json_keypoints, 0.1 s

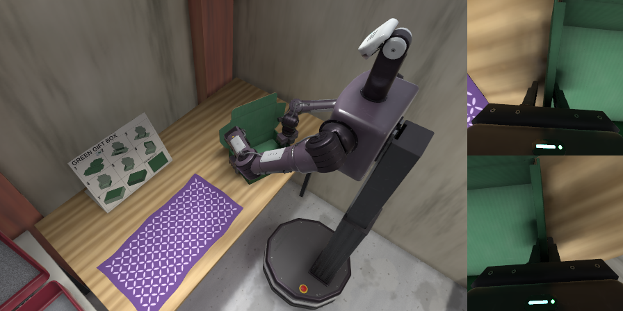R 391 -190 805, 0 0 -100, -33 -94 0, 10. L 487 88 801, 0 1 -100, -33 -94 -1, 29. Base. Camera -83 854 2073, 40 -50 -77, -77 -64 1
{"right": {"points": [391.2, -189.5, 925.2, 396.4, -175.8, 805.2, 386.4, -204.0, 805.3]}, "left": {"points": [486.1, 86.7, 920.5, 478.4, 65.1, 800.3, 494.7, 111.1, 800.9]}, "base": [0.0, 0.0, 0.000]}

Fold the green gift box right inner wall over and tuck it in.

{"right": {"points": [389.2, -191.1, 926.6, 398.9, -162.2, 806.5, 378.3, -220.8, 806.8]}, "left": {"points": [485.8, 85.1, 921.2, 476.0, 58.0, 800.7, 496.9, 116.4, 801.8]}}
